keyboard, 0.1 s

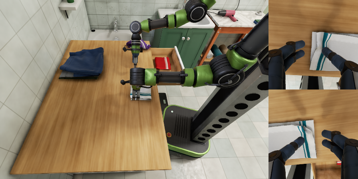R 27 657 760, 0 100 0, 0 0 100, 36, tips 0 -27 145, 12 26 146, -12 26 147. L 29 663 491, 0 100 0, -1 0 100, 36, tips 0 27 146, 12 -26 147, -12 -26 147. Base. Camera 1564, 3 78 62, 100 -3 0

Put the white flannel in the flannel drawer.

R> d2 r6 s4 L> r6 s3
